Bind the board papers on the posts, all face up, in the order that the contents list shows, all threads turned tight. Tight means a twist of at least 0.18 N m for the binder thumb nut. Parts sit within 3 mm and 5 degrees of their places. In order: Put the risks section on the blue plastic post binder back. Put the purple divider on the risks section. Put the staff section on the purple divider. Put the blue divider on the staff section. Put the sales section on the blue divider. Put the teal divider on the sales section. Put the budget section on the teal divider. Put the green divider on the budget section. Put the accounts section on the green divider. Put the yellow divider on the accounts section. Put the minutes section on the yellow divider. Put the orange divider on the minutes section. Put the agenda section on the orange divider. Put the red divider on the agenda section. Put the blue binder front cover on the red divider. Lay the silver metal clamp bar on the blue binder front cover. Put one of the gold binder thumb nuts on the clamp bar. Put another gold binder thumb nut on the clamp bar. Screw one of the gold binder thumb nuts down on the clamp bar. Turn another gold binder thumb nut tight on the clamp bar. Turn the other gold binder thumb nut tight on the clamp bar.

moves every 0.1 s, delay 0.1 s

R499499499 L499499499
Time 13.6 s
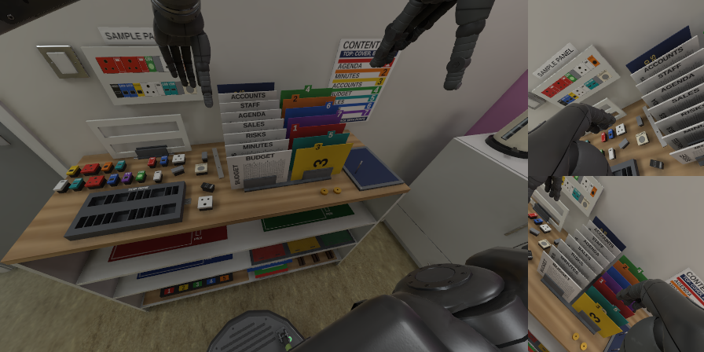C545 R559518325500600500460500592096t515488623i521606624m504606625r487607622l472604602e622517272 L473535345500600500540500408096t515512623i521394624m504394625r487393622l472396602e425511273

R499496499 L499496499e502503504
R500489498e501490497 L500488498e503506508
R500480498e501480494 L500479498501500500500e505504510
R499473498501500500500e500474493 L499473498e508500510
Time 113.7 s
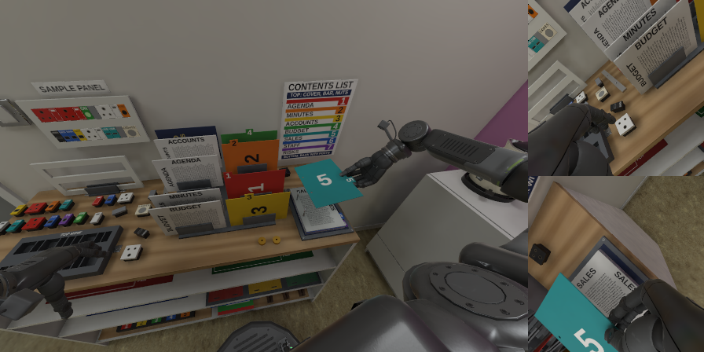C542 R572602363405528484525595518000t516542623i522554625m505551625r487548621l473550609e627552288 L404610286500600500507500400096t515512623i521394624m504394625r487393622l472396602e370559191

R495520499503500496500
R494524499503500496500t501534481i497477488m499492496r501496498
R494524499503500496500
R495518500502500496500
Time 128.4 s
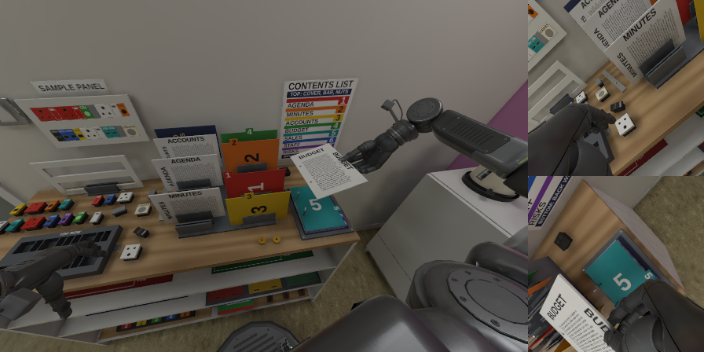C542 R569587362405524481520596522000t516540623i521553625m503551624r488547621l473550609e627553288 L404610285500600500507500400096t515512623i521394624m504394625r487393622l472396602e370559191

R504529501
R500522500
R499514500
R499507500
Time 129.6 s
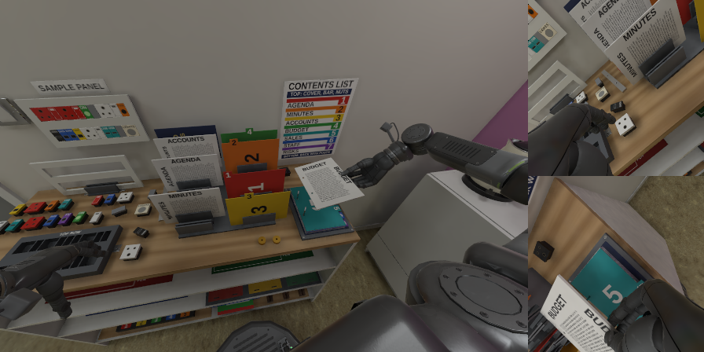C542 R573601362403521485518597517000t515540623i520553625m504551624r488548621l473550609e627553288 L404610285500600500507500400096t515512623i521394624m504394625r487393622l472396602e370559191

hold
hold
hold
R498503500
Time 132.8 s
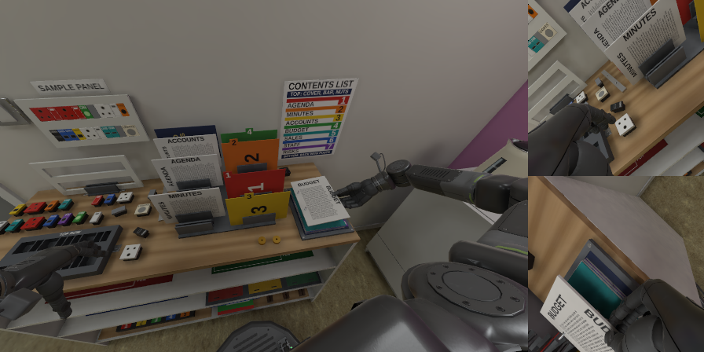C542 R572628362401510487508597521000t515540623i520553625m503551624r488548621l473550609e624559294 L404610285500600500507500400096t515512623i521394624m504394625r487393622l472396602e370559191

R499499500
hold
R499498500500500501500
hold
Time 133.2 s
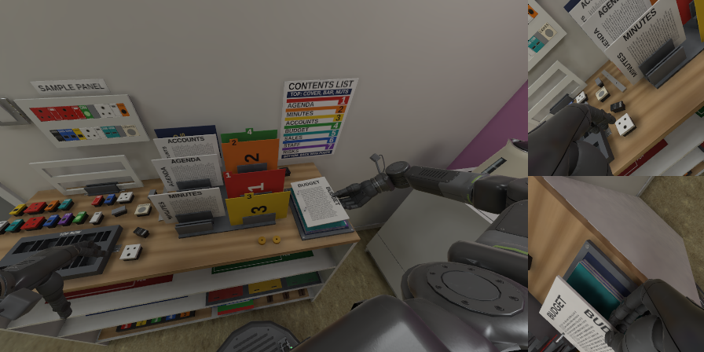C542 R572628362401511487508597521000t515540623i520553625m504552625r488548621l473550609e624560295 L404610285500600500507500400096t515512623i521394624m504394625r487393622l472396602e370559191

hold
hold
R499500500499500498500
R498500500499500496500
R497499500500500493500
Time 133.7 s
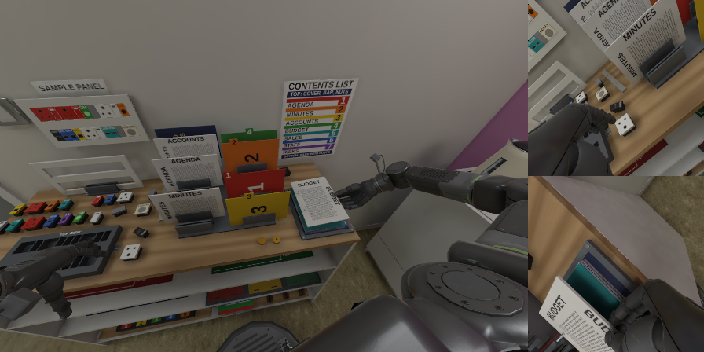C542 R572629362401511487508597521000t515540623i520553625m504552625r488548621l473550609e624560295 L404610285500600500507500400096t515512623i521394624m504394625r487393622l472396602e370559191

R497499500501500491500t499527487i499482491m500496498r500497498
R497499499501500492500t499510497i500494498m500499500r500499500
R497499500501500494500t500499500i499501500m500501500r501500500l500501500
Ri498502500r501500500l500502500
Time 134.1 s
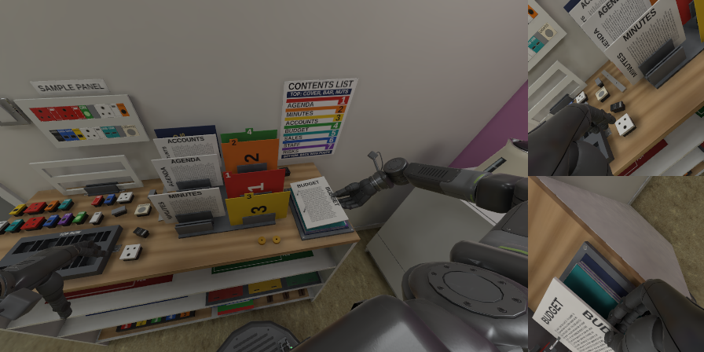C542 R571629362403521487518596521000t515539624i522553625m504552625r488550622l473550609e624558293 L404610285500600500507500400096t515512623i521394624m504394625r487393622l472396602e370559191

Rt500499500i499502500m500502500r500502499l500503500
Rt499499500i499502500m500503500r500503500l500503500
Rt499495500i500505500m500507500r500507500l500506500
Ri500505499r500508500l500506500
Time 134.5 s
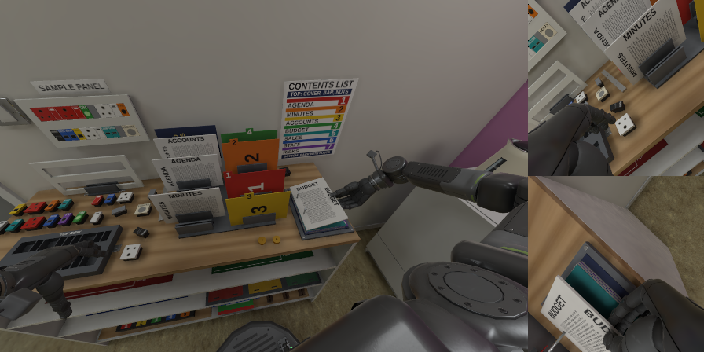C542 R571629362404523487520595522004t515537624i520557626m504554625r488551621l473553609e624558293 L404610285500600500507500400096t515512623i521394624m504394625r487393622l472396602e370559191

Rt500497500i501505499r499508500l500509500
Rm500502500
Ri501501500
hold
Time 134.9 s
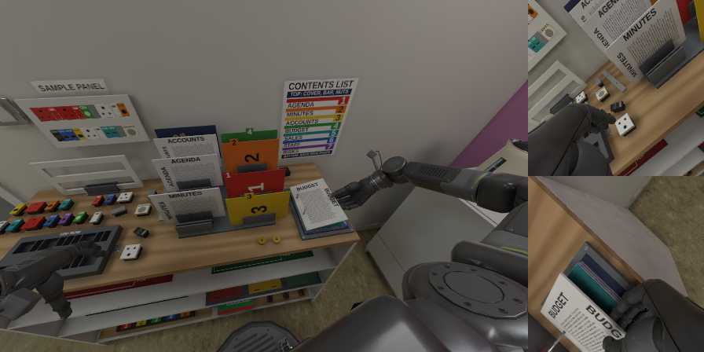C542 R571629362404523487520595522014t515533624i521563625m504560625r488560621l473562609e624558293 L404610285500600500507500400096t515512623i521394624m504394625r487393622l472396602e370559191

R501500500i501499500r500502500
R503500500i501498500
R506501501i500497500
R510503502
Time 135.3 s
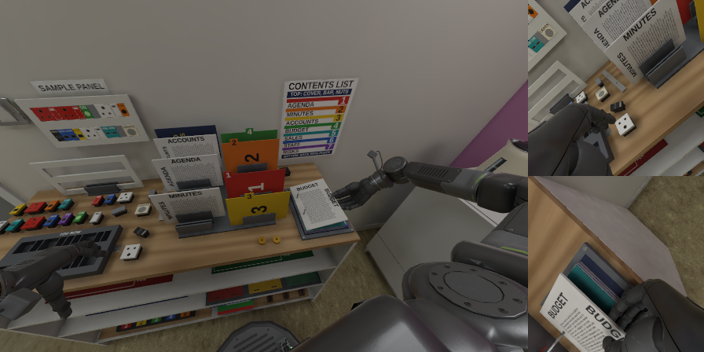C542 R572629362404523487520595522014t515532624i522563625m504561625r488560621l473563609e625558293 L404610285500600500507500400096t515512623i521394624m504394625r487393622l472396602e370559191

R513504503r500502501
R514504503i500498500r500503501
R513498503r500501500
R511490502r500499500
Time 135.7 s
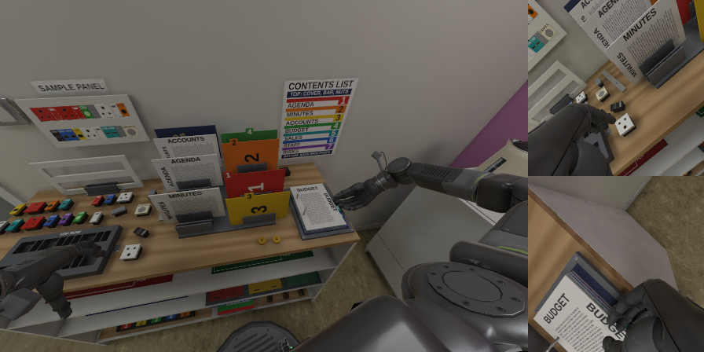C542 R577631363404523487520596522013t515532624i521560625m504561625r488562622l473563609e624559294 L404610285500600500507500400096t515512623i521394624m504394625r487393622l472396602e370559191

R507481502500500499500i500501500
R503473502501499499500
R495469504504497497500
R486467507507494495500
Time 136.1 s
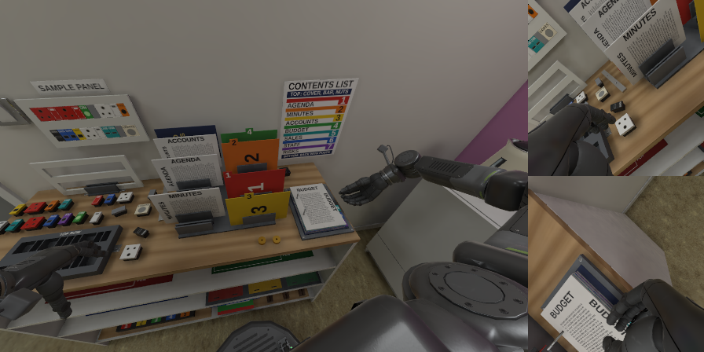C542 R580623364404524487521595523013t515532624i521561625m504561625r488561622l473563609e625557292 L404610285500600500507500400096t515512623i521394624m504394625r487393622l472396602e370559191

R475467511511491492500
R468467513514489489500
R463468514516487488500
R460468514516486488500
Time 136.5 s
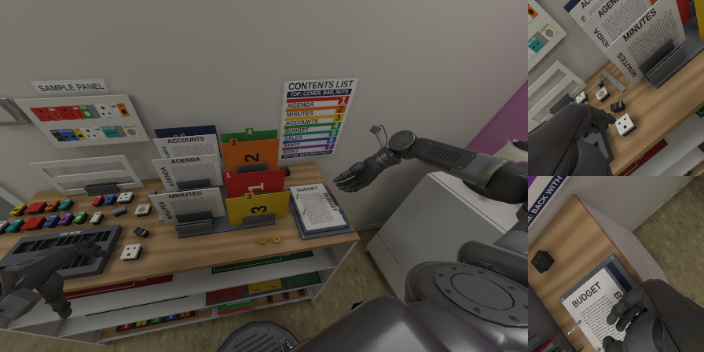C542 R571611368410539480528587541013t515532624i521561625m504561625r488561622l473563609e625555291 L404610285500600500507500400096t515512623i521394624m504394625r487393622l472396602e370559191

R460468515517486488500
R461468514517487488500e489502520
R461468514517487488500e486501524
R460467513517487487500e483499526
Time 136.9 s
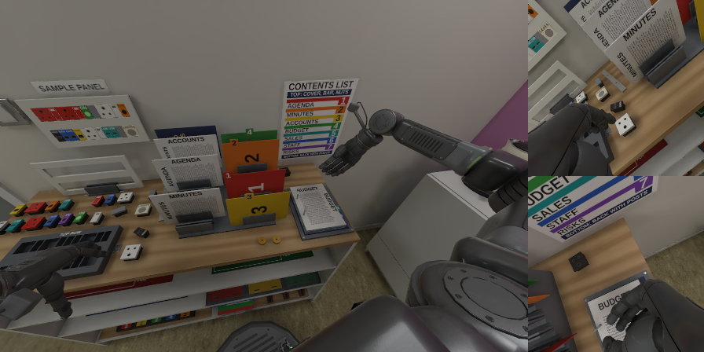C542 R556599374423559475532569565013t515533624i521561625m504561625r488561622l473563609e622558298 L404610286500600500507500400096t515512623i521394624m504394625r487393622l472396602e370559191

R461469513516487487500
R460468513517487488500
R460469513517486488500
R460469512517486488500
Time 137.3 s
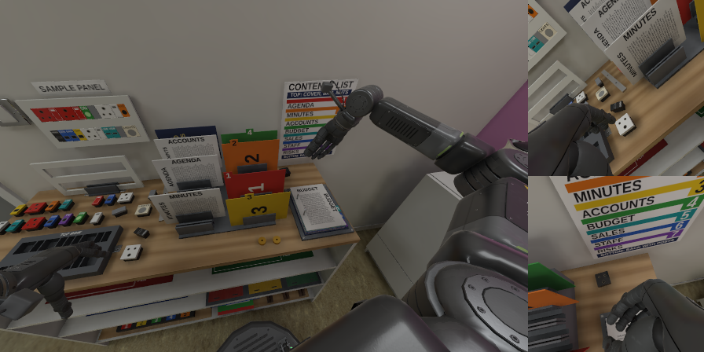C542 R541587379440577478528546584013t515533624i521561625m504561625r488561622l473563609e614557309 L405610286500600500507500400096t515512623i521394624m504394625r487393622l472396602e370559191

R461471512516487488500
R460474511517487487500
R461478511517487487500
R461482511517487488500
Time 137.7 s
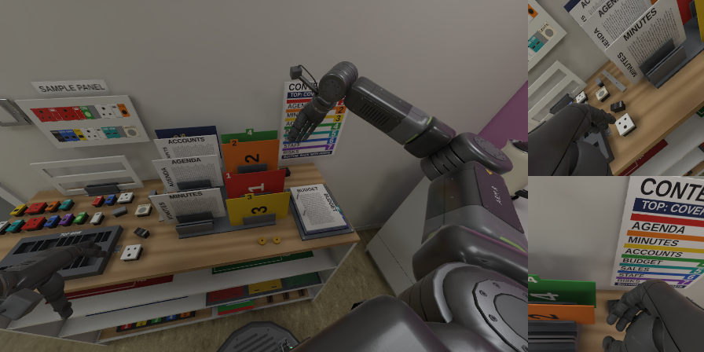C542 R526577385459590488517521596013t515533624i521561625m504561625r488561622l473563609e603555320 L405610285500600500507500400096t515512623i521394624m504394625r487393622l472396602e370559191

R462485511516487488500e471490518
R462488511516487488500
R462487511517486488500
R461489511517486488500
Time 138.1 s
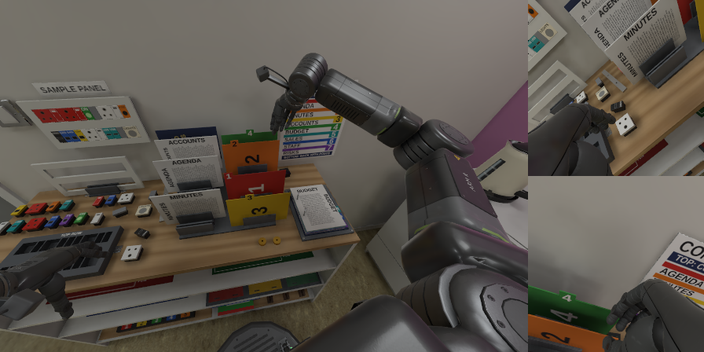C542 R511572390476597503500497600013t515533624i521561625m504561625r488561622l473563609e591552328 L404611286500600500507500400096t515512623i521394624m504394625r487393622l472396602e370559191

R462489510517487488500
R464492509516488488500
R469496508515489490500
R476503507512491492500
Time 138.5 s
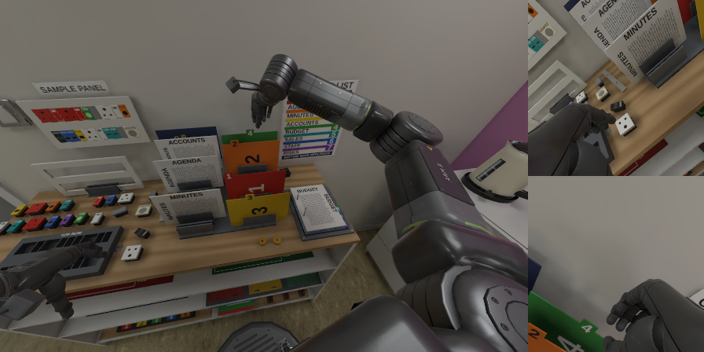C542 R497569395491597522480477595013t515533624i521561625m504561625r488561622l473563609e579550333 L405611286500600500507500400096t515512623i521394624m504394625r487393622l472396602e370559191

R485508505508494495500
R494509502
R499506500501499500500
R501503499
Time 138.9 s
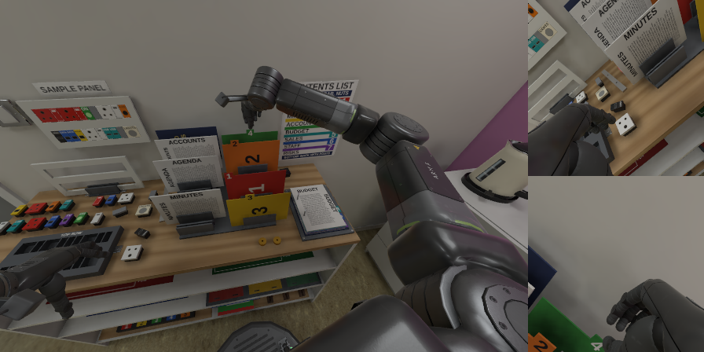C542 R491571398495595530471470591013t515533624i521561625m504561625r488561622l473563609e574551335 L405611286500600500507500400096t515512623i521394624m504394625r487393622l472396602e370559191

hold
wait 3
R502499499
R503499499e503496499
hold
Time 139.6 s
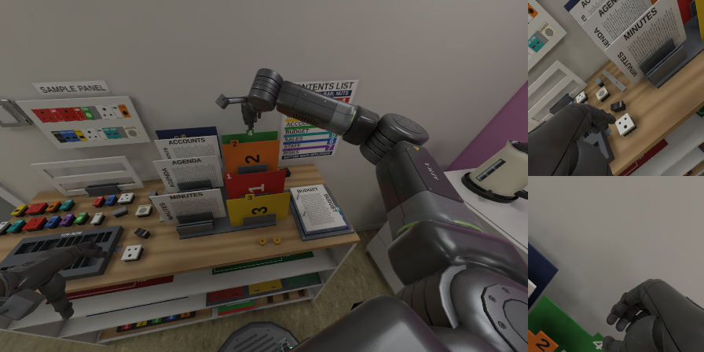C542 R491572398495595530471469591013t515533624i521561625m504561625r488561622l473563609e574552335 L405611286500600500507500400096t515512623i521394624m504394625r487393622l472396602e370559191

R502499499
hold
hold
R501502500
R501506500
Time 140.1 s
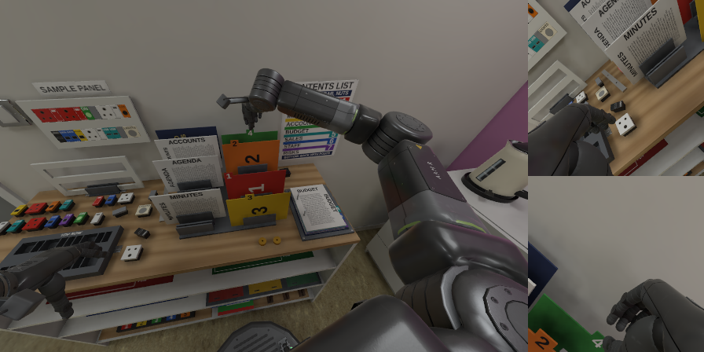C542 R492572397495595530471469591013t515533624i521561625m504561625r488561622l473563609e575551335 L405611286500600500507500400096t515512623i521394624m504394625r487393622l472396602e370559191

R501511500
R501516499
R502518499
R501517499t500502500i500497500m500498500r500497500l500498500
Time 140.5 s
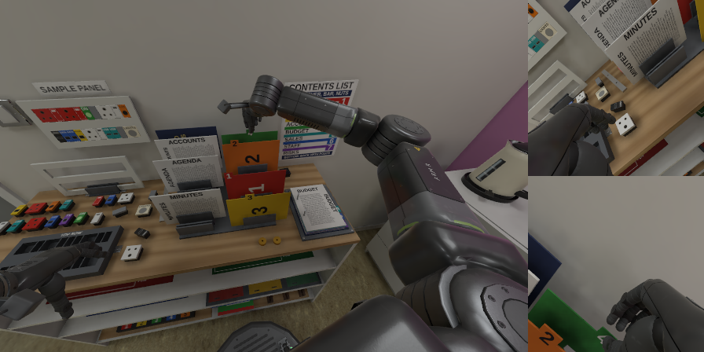C542 R492576397495595530471469591013t515533624i521561625m504561625r488561622l473563609e575553335 L405611286500600500507500400096t515512623i521394624m504394625r487393622l472396602e370559191

R501513500t500504500i500495500m500495500r500495500l500496500
R501508500i500495500r500495500
Rt500503500i499495500m500495500r500494500l500496500
R501500499t500503500i499495500m500495500r500495500l500496500
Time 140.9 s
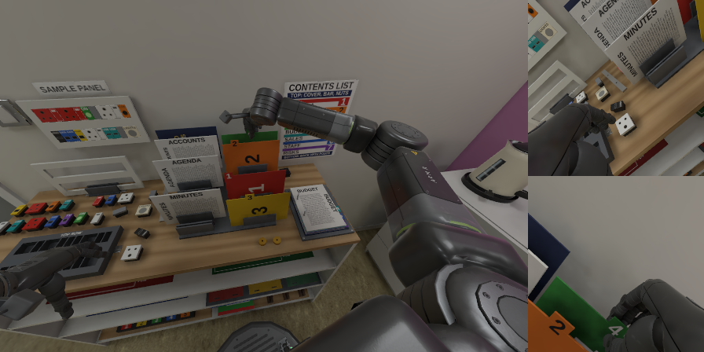C542 R492582397495595530471469591006t515536624i522557626m504557625r488557622l473560609e576556334 L405611286500600500507500400096t515512623i521394624m504394625r487393622l472396602e370559191

R501499499t500503500i500495500m500495500r500496500l500496500
Rt500504500l500496500
Rt501507498i500495498m500499499r500495500l500493500
Rt503522491i499487494m501496497
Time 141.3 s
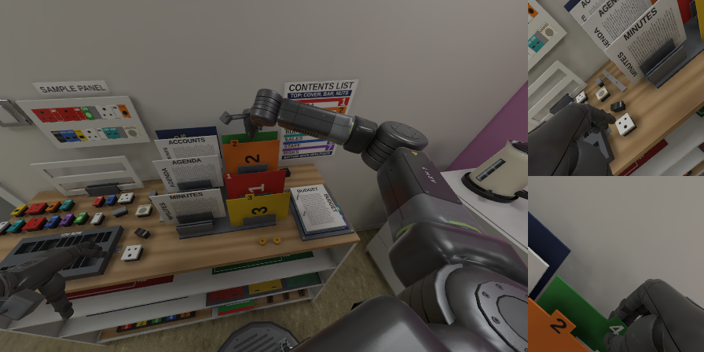C542 R492582397495595530471469591000t515537624i521553626m504552625r488552622l473555609e576556334 L405611286500600500507500400096t515512623i521394624m504394625r487393622l472396602e370559191

Rt505534482i498481490m501492495
R501498500t505535479i497479489m501491495r501493496l500499500
R501495500t504535480i497477489m500490495r502492496l500499500
R501489500498500500500
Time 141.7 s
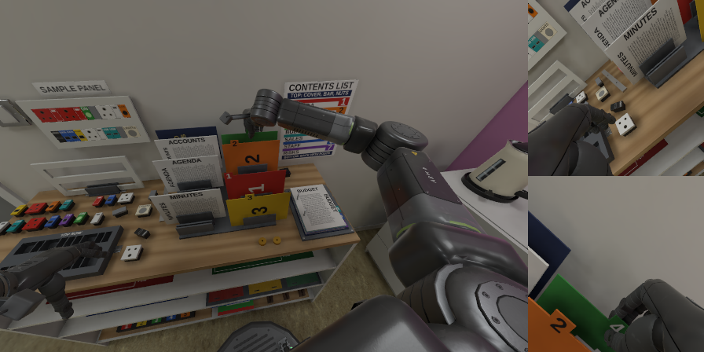C542 R492582397495595530471470591000t516541623i522553625m505551624r487549623l473550609e576556334 L405611286500600500507500400096t515512623i521394624m504394625r487393622l472396602e370559191

R500482500495500500500
R500475501492500499500r501494497
R500467501490500498500
R501458501489500498500e482473502 Le499500500
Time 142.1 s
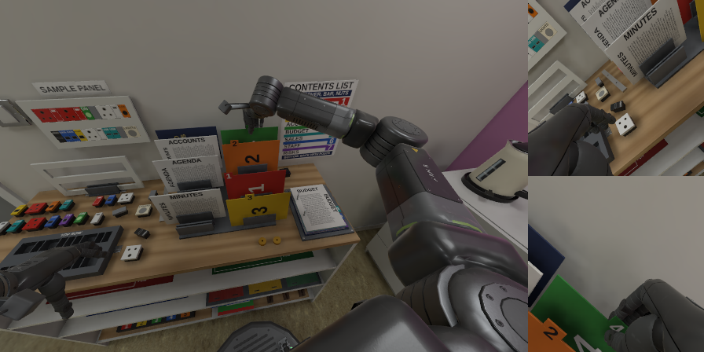C542 R492576398495597524471476592000t516541623i521552626m503550624r488549622l473549609e574553335 L405611286500600500507500400096t515512623i521394624m504394625r487393622l472396602e370559191

R501449500490500498500e479469501
R502442499493501499500e479467499
R504439497495502501500e482469497
R511446496495504503500e490472495
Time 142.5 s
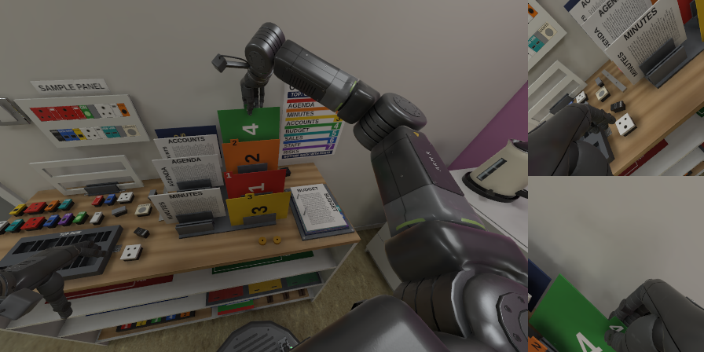C542 R492557397498599511471489595000t516541623i521552626m503550624r488547622l473549609e566541335 L405610285500600500507500400096t515512623i521394624m504394625r487393622l472396602e370558190

R519461493492508505500
R528476491489512508500
R535489489487514510500
R540499487485516511500
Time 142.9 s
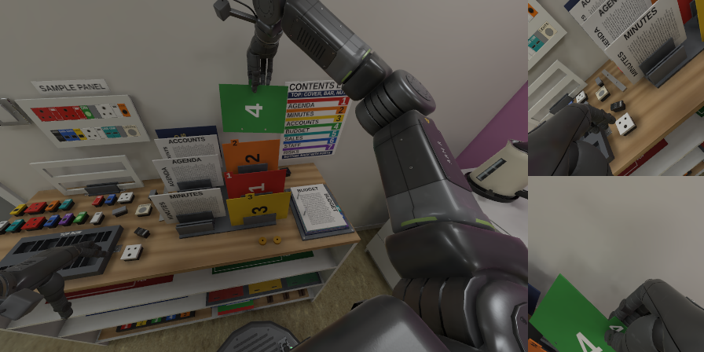C542 R498540395491600500481498598000t516541623i521552626m503550624r488547621l473549609e565532334 L405610285500600500507500400096t515512623i521394624m504394625r487393622l472396602e371558191

R541507486484517511500i498476487m502492496
R540512486483517511500
R540516486483516511500
R540519485483516511500
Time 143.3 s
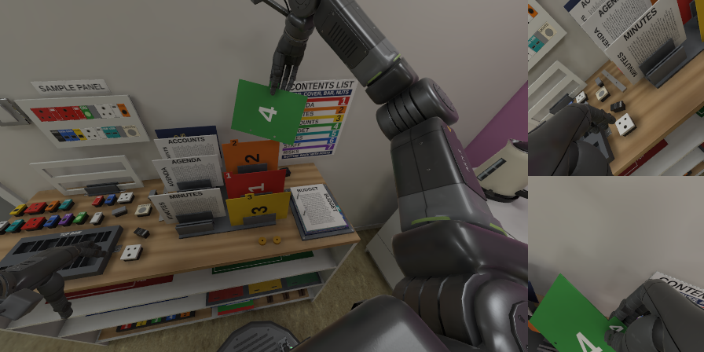C542 R513542389474595484502517598000t516541623i521552626m504550624r488547621l473549609e576536332 L405610285500600500507500400096t515512623i521394624m504394625r487393622l472396602e370558191

R539521485484516511500
R539522485484517512500e539518484
R540524485483517512500
R540524485483516511500
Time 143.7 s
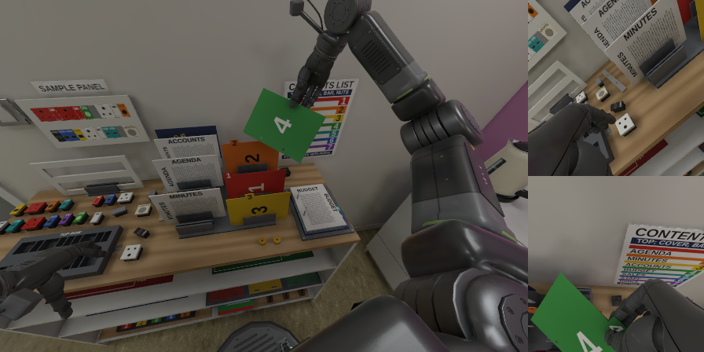C542 R527551382454584472519541589000t516541623i520552626m505550624r488547621l473549609e591544327 L405610285500600500507500400096t515512623i521394624m504394625r487393622l472396602e370558190

R539525484483516511500
R538525484484516511500
R538525484484516511500t503535480m500493496
R539526484484516511500
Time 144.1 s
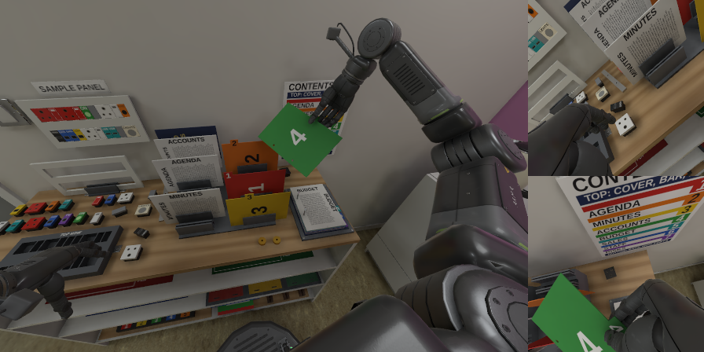C542 R542560376434568467530563572000t516541623i520552626m505550624r488547621l473549609e606551317 L404610285500600500507500400096t515512623i521394624m504394625r487393622l472396602e370558191

R538526484484517511500
R537528484484516511500
R535531484484515511500
R533539485485514510500
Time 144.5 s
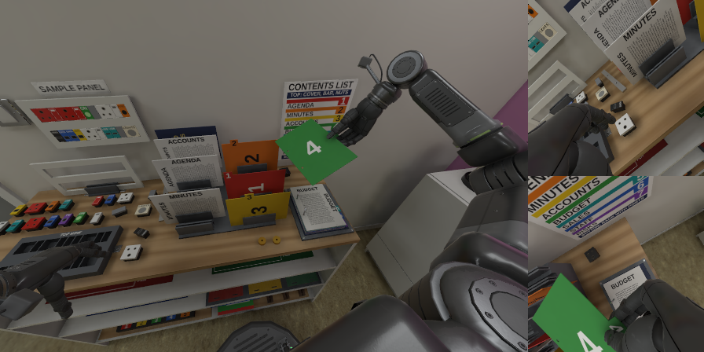C542 R557571369418549472532582548000t516541623i520552626m504550624r488547621l473549609e618555303 L404610286500600500507500400096t515512623i521394624m504394625r487393622l472396602e370558191

R529547487487513508500
R524553489489511507500
R519553491492509506500
R514544494494506504500
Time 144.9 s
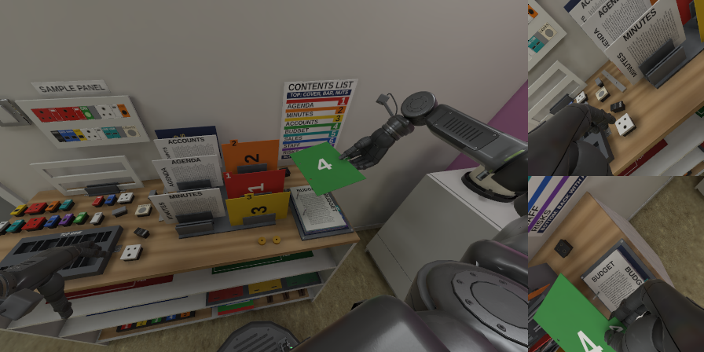C542 R568588364408533480527593526000t516541623i520552626m504550624r488547621l473549609e626554291 L404610286500600500507500400096t515512623i521394624m504394625r487393622l472396602e370558191

R509529496496504502500
R504515498498502501500
hold
hold
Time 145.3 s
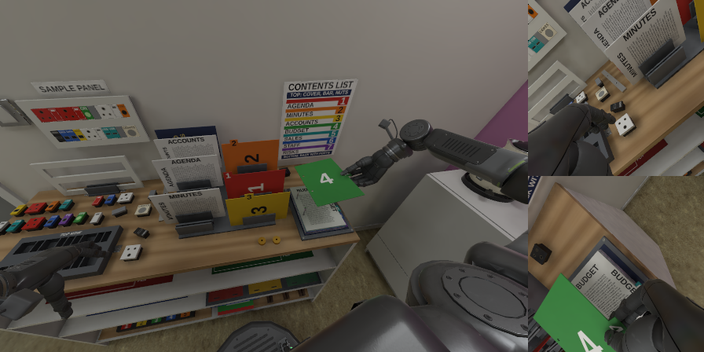C542 R573601362405527484524595518000t516541623i520552626m504550624r488547621l473549609e627553288 L404610286500600500507500400096t515512623i521394624m504394625r487393622l472396602e370558191

hold
hold
Rt502534480m500494497r500497498
R498499501
R497499501
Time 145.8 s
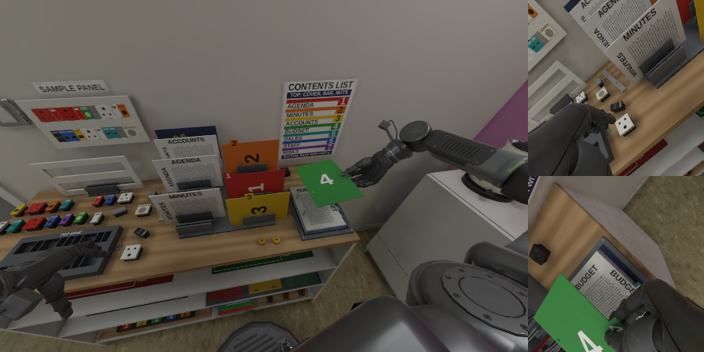C542 R573602362405528484525595518000t515541623i520552626m504550624r488547621l473549609e627553288 L404610286500600500507500400096t515512623i521394624m504394625r487393622l472396602e370558191

R497499501
hold
hold
R498503500500500499500
R497508500501500498500
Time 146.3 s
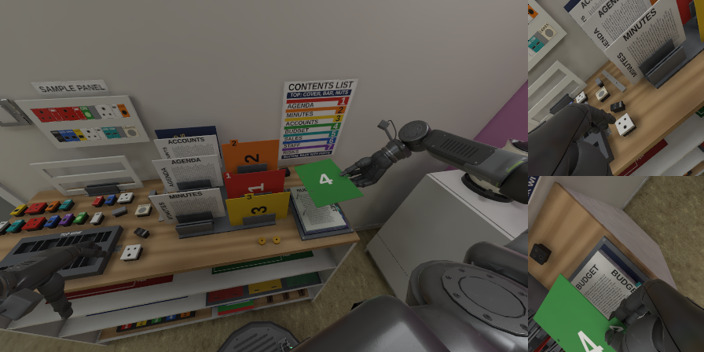C542 R572602363405528484525595519000t515541623i520552626m504550624r487547621l473549609e627554288 L404610286500600500507500400096t515512623i521394624m504394625r487393622l472396602e370558191

R496515499502500497500
R495520499503501495500
R494524499504501494500
R494523500504501494500
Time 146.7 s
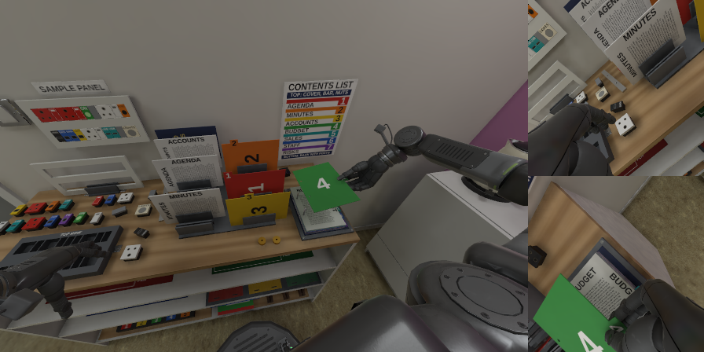C542 R571608362406532485529594521000t515541623i520552626m504550624r487547621l473549609e627554288 L404610286500600500507500400096t515512623i521394624m504394625r487393622l472396602e370558191

R495518500503501496500
R497511500502500497500
R498506500
R499502500t502534481i498475486
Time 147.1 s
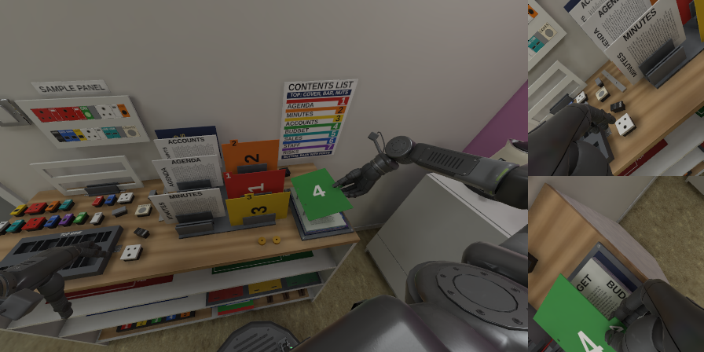C542 R569615362408538488535591525000t515541623i520552626m504550624r487547621l473549609e627554288 L404610286500600500507500400096t515512623i521394624m504394625r487393622l472396602e370558191

hold
hold
hold
R499502499
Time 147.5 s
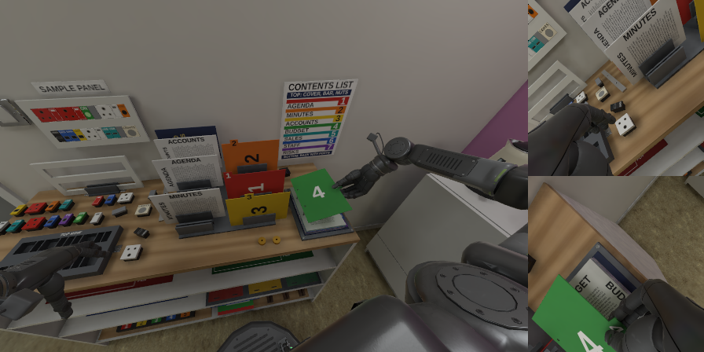C542 R569616362409539488535590525000t515541623i521552625m504550624r487547621l473549609e627554289 L404610286500600500507500400096t515512623i521394624m504394625r487393622l472396602e370558191

R500506499500501501500
R500507499
R500505500
R500503501
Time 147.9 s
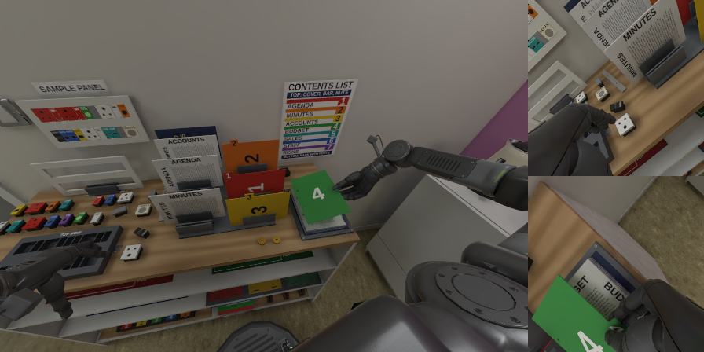C542 R570618362408538488535591524000t515541623i521552625m504550624r487547621l473549609e627554288 L404610286500600500507500400096t515512623i521394624m504394625r487393622l472396602e370558191

R501502501
R502501501
R503501501
R502503500500500501500
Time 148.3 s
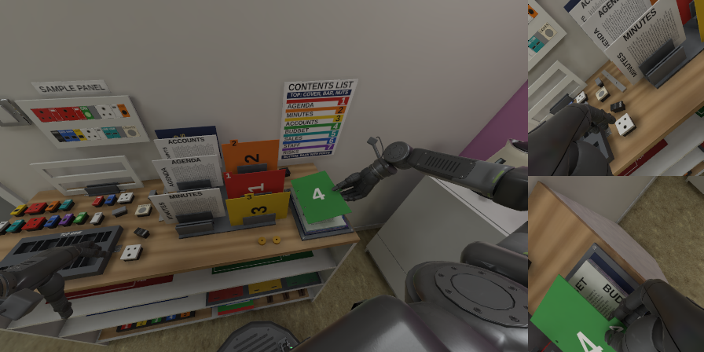C542 R570619362408538488534591525000t515541623i521552625m504550624r487547621l473549609e627554289 L404610286500600500507500400096t515512623i521394624m504394625r487393622l472396602e370558191

R501504500500500502500
R501509500499500505500
R501513501498500508500
R500515501498500509500
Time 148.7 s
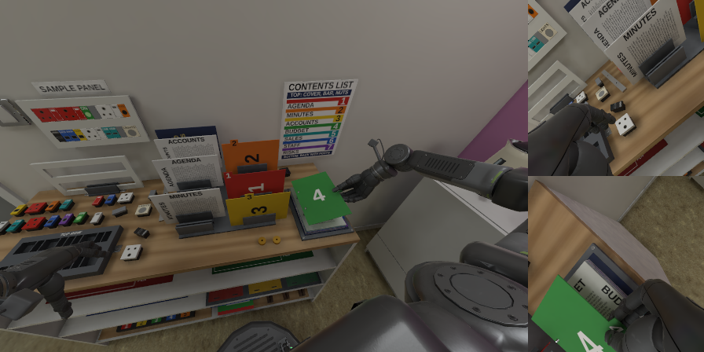C542 R571622362407535488531592524000t515541623i521552625m504550624r487548621l473549609e626555289 L404610286500600500507500400096t515512623i521394624m504394625r487393622l472396602e370558191

R499515501498500507500
R499513500499500505500
R499511500500500503500
R499506500
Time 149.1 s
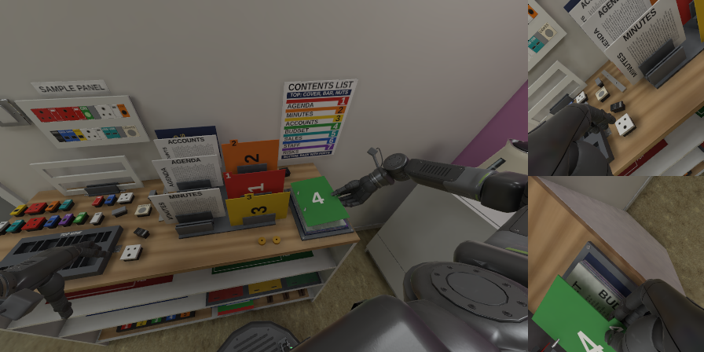C542 R571627362404525487522595522000t515541623i521552625m504550624r487548621l473549609e625557292 L404610286500600500507500400096t515512623i521394624m504394625r487393622l472396602e370558191

R499502500
R499499500500500500500
hold
hold
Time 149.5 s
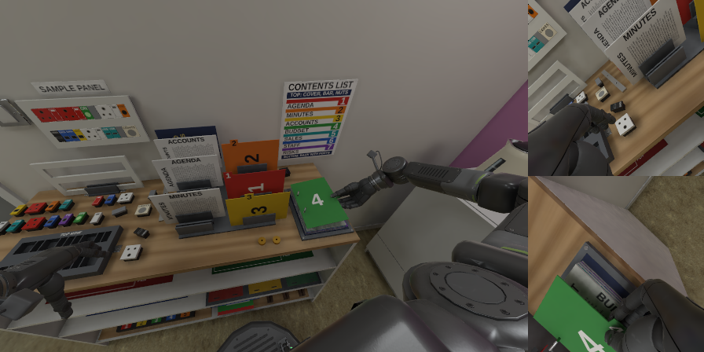C542 R571629362404524487520595522000t515540623i521552625m504550624r487548621l473549609e625558293 L404610286500600500507500400096t515512623i521394624m504394625r487393622l472396602e370558191

R498499500499500498500
R498499500499500496500t500527487i498481491m501496498r501497499
R497499500500500495500t500510497i499493498m500499500r500499500
R497499500500500494500t500499500i500501500m500501500r500501500l500501500
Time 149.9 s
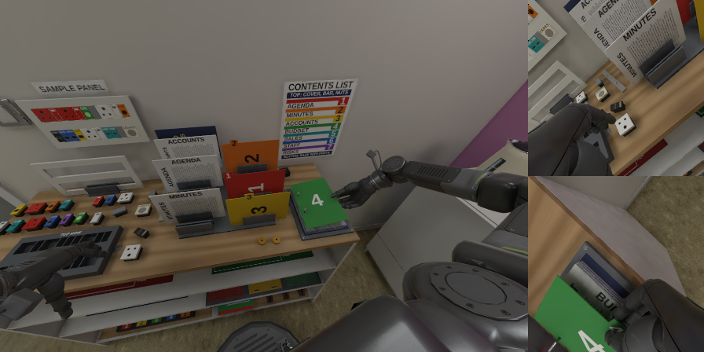C542 R571629362404526487523595521000t515540623i521552625m504550624r487548621l473549609e624558293 L404610286500600500507500400096t515512623i521394624m504394625r487393622l472396602e370558191

Ri500501500l500502500
Rt500499499i500502499m500502499r500502500l500503500
Rt500499500i500502500m500503500r500503500l500503500
R499499501t500495500i500507500m500508501r500507500l500505500
